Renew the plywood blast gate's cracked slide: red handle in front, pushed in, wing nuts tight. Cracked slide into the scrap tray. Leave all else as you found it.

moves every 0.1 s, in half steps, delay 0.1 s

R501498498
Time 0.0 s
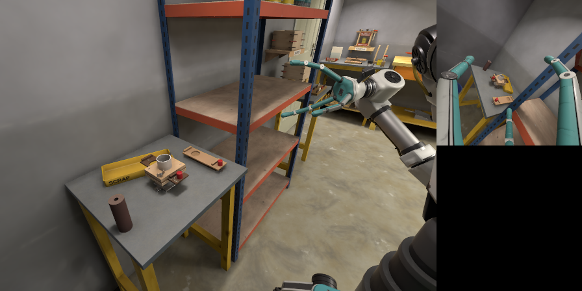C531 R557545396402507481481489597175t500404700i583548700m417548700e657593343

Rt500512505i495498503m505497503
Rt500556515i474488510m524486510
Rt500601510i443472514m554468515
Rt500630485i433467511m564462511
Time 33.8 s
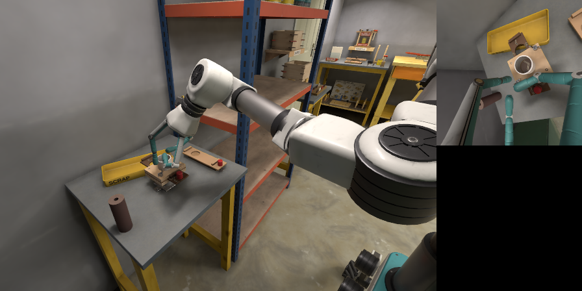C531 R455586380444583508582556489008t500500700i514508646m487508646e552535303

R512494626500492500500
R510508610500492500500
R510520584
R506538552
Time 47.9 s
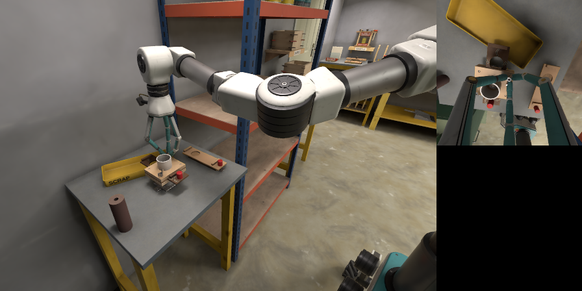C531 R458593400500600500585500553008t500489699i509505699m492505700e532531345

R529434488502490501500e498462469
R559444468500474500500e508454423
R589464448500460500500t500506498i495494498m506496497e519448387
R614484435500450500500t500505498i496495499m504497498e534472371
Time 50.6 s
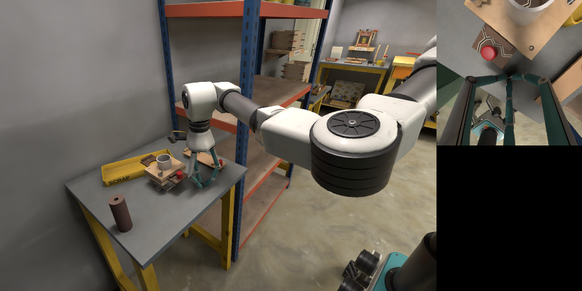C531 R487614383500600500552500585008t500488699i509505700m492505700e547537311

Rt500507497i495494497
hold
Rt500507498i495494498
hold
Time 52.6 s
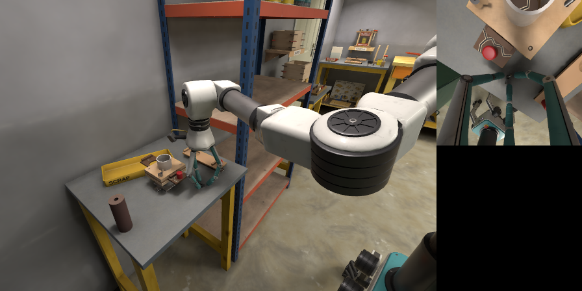C531 R487611383500600500552500585027t500480699i517510700m483510700e546535311

R503378499
R500370500500506500500
R486384496500526500500
R471412492500548500500
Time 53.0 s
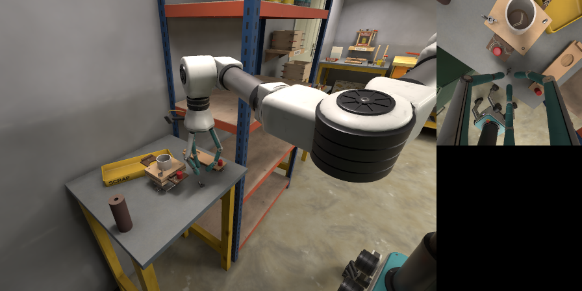C531 R487596383500600500552500585027t500480699i517510700m483510700e545528309

R457446489500566500500
R451472488500576500500
R449486487500582500500
R447494487500584500500
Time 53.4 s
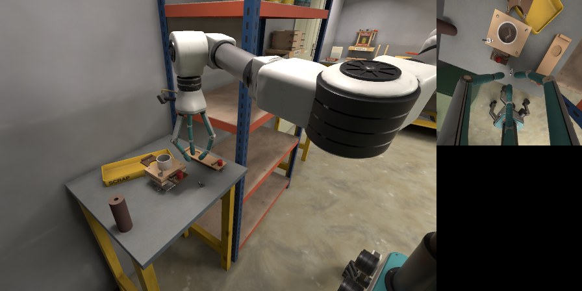C531 R481585381500600500575500566027t500480699i517510700m483510700e542520311

R447496487500584500500
R446496484500584500500
R448496485500584500500
R448496485501586503500
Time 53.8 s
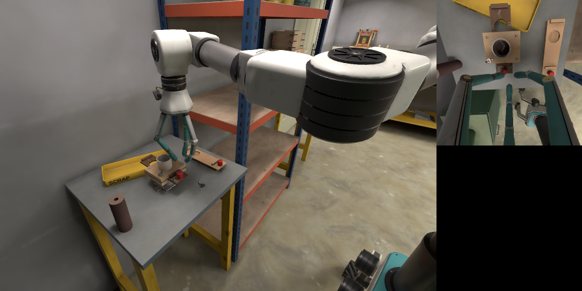C531 R471585379501600500598499520027t500480699i517510700m483510700e539517316

R448496485501586503500
R447496487501584503500
R452498486499578502500
R457502489500570500500
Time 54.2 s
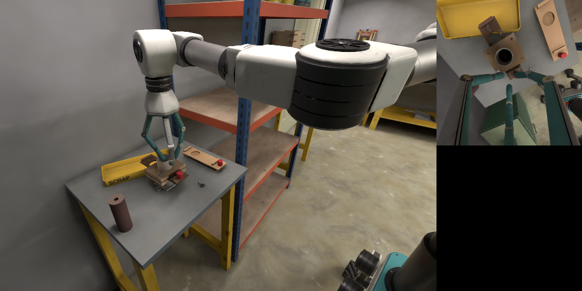C531 R462584377500600500597500475027t500480699i517510700m483510700e537515321

R469512491500552500500
R483520495500532500500
R494518498
R501510498499506502500
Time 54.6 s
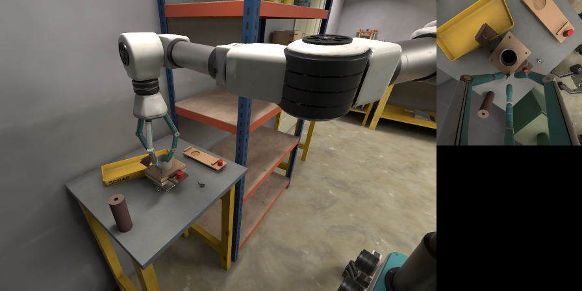C531 R457586376501600500587499451027t500480699i517510700m483510700e535515324

R503502499
hold
hold
R503502499500492500500
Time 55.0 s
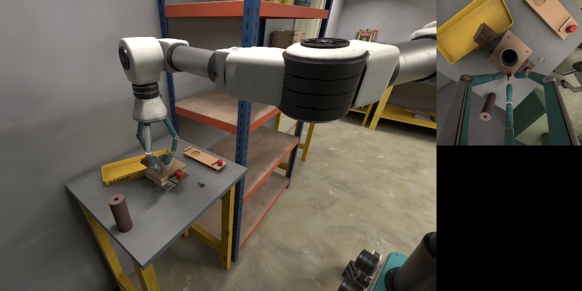C531 R457588375500600500586500448027t500480699i517510700m483510700e535515324

R503506499500484500500
R503514499500474500500
R504518500500470500500
R504524500500472500500
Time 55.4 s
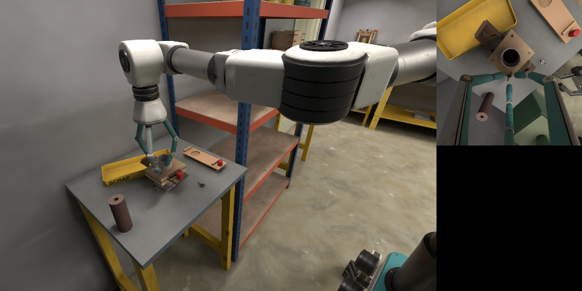C531 R457590375500600500591500458027t500480699i517510700m483510700e535517324

R504528500501480503500
R503528499501488503500
R503526499
R503516499
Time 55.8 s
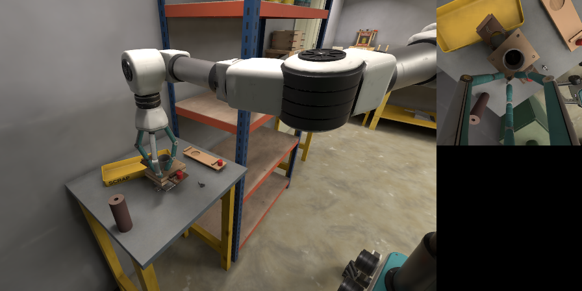C531 R457594375500600500594500466027t500480699i517510700m483510700e536519324

hold
hold
Rt500502500i497498500m503498500
Rt500504500i495497500m504497500
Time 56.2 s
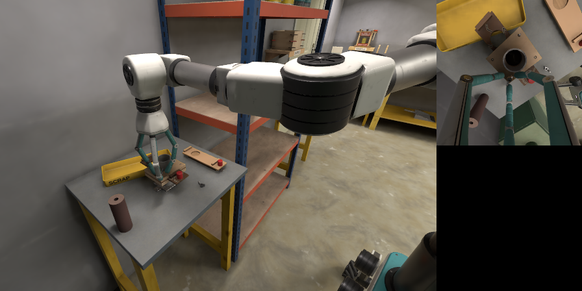C531 R457596375499600500594501467027t500480699i517510700m483510700e536520324

Rt500504500m504497500
Rt500504500i495497500m505497500
Rt500504501i495497500m505497500
Rt500504501i495497500m501500500
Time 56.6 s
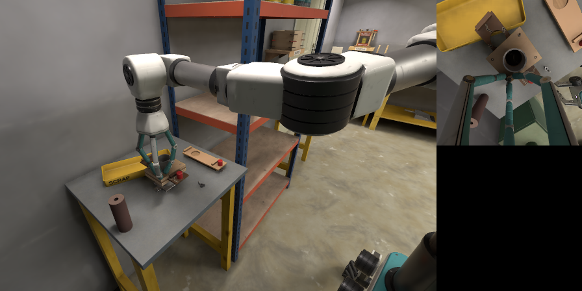C531 R457596375500600500594501467014t500486699i511507700m489507700e536520324

Rt500505500i500500499
Rt500506499
Rt500503499i496497499m504497499
Rt500505498i489493497m509493497
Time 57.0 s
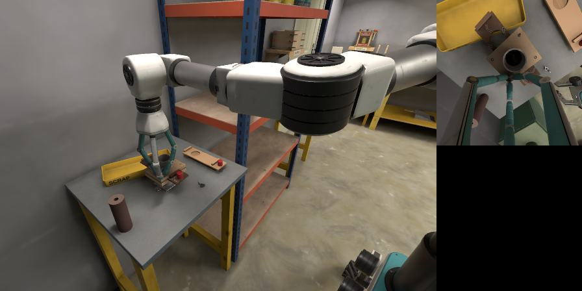C531 R457596375499600500594501467012t500490700i511507699m488508700e536520324

Rt500506497i488492496m511492496
Rt500508497
Ri491494496m508494496
Ri492494497
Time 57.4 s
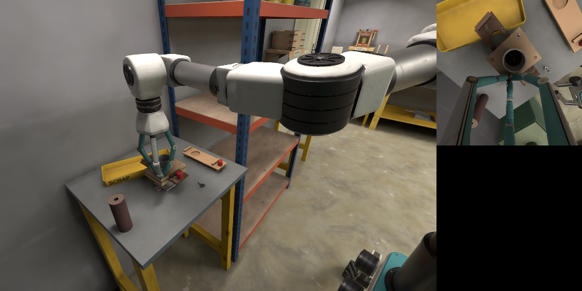C531 R457596375500600500594501466008t500490699i508505699m491507699e536520324

Rt500507498
hold
hold
R503490499
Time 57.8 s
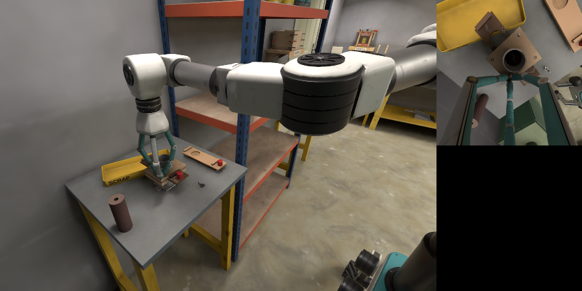C531 R457596375500600500594501467008t500490699i508505700m491507699e536520324

R503482499m507493497
R503470499
R508462497500496500500
R533464483500486500500
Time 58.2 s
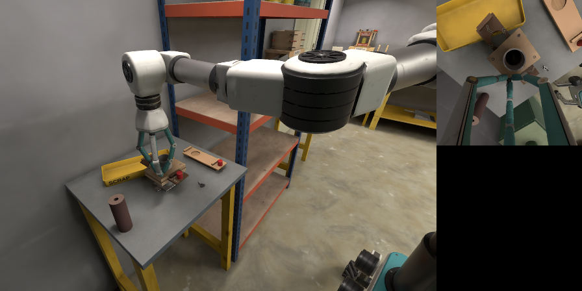C531 R457594375499600500594501467007t500490699i508505700m491506699e536519324

R562474465500474500500
R592484445500462500500
R608498434500454500500
R596534442501460498500
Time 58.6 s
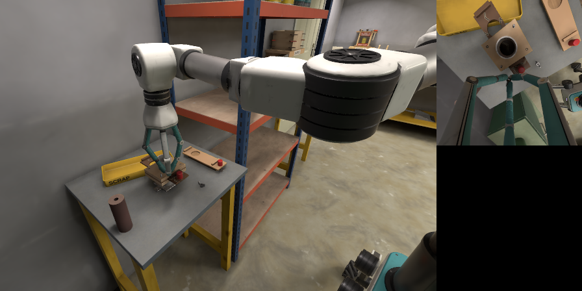C531 R466590369499600500598501480007t500490699i507505700m491506699e540518315

R574572457501470498500
R544598477501482498500
R522602490
R510586498499496497500
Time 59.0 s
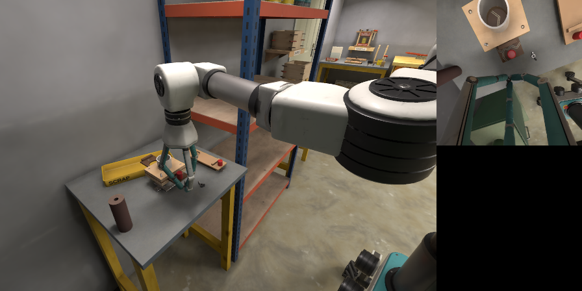C531 R477601363499600500600501496007t500490699i507505700m491506699e548524303

R504566500i493494496m507493497
R504544500
R504530500
R503516499
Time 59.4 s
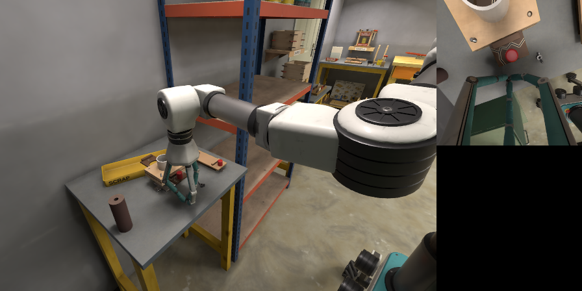C531 R477612363501600500600499498007t500490700i507505699m491506699e549530304

R503508499
hold
R503498499501500503500
hold
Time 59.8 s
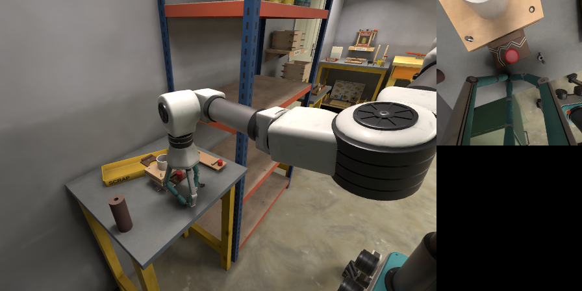C531 R477614363501600500600499498007t500490700i507505699m491506699e549531304

hold
hold
R502496501500500500500t500506498i495496499m505495498
Rt500502499i498499499m502498499
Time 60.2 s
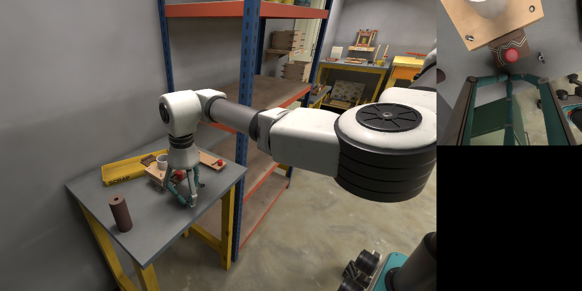C531 R477614363500600500600500498007t500490700i507505699m491506699e550532304

Rt500499500i501500500m499500500
Rt500499500i501500499m499501500
Rt500498500i502501500m498501500
Rt500498500i502501500m498501500
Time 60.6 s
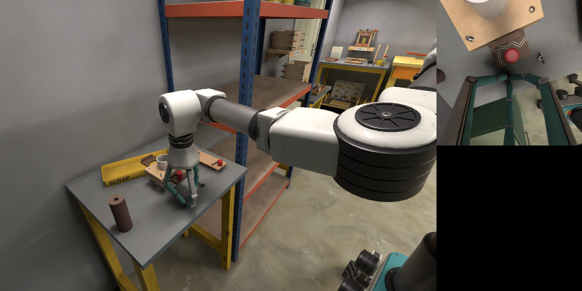C531 R477614363500600500600500498011t500487700i509506699m489507699e550531304

Rt500494500i506503500m495502500
Rt500493500i507504500m495503500
Rt500495500m496502500
hold
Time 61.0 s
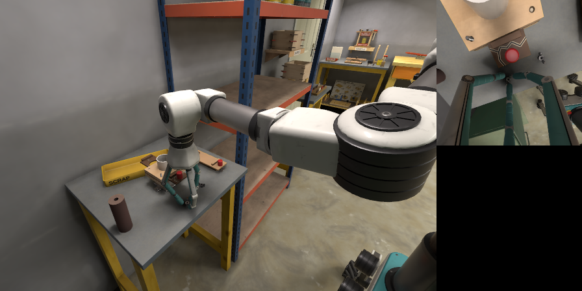C531 R477614363500600500600500498025t500480700i516509699m484510699e550531304

R504494500m499500500
R504482500
R503462499t500498500i503501501m497501500
R502434501t500492500i508504501m493504500
R502406501t500487500i512507500m488507500
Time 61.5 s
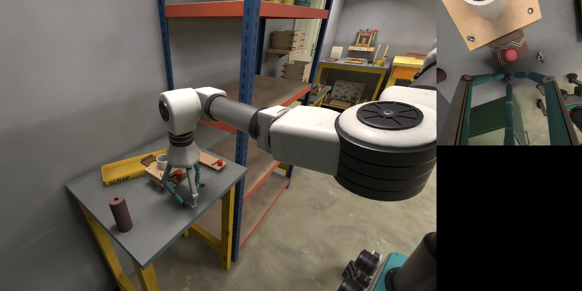C531 R477611363500600500600500498029t500479700i518510700m482510699e550529303

R502384501t500487500i511507500m489507500
R498372506
R481384529500504500500i503502500
R459408557500508500500m499500500
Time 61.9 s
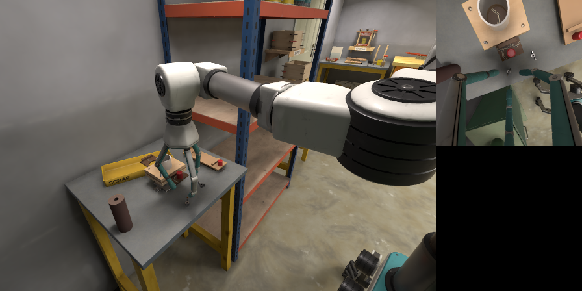C531 R477596363499600500600501498057t500465700i530517700m470518700e549523302

R437442582500514500500i501500500
R424470598500516500500
R424486598500516500500
R432492591500514500500
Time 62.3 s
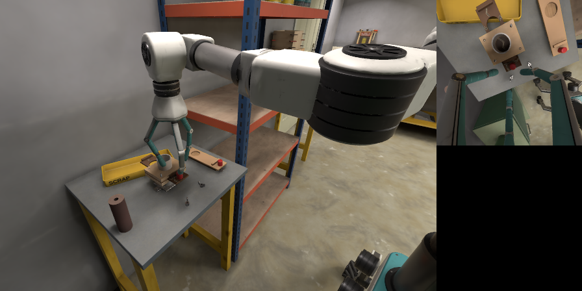C531 R469585373500600500600500492058t500464700i531518700m469518700e540516313

R447494571499510502500
R464496550499508502500
R481496529
hold
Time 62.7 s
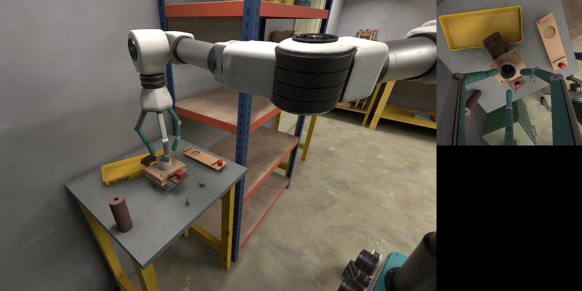C531 R459585386501600500599499485058t500464700i531518700m469518700e533514329

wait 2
R503496499
hold
R503498499
R503510499
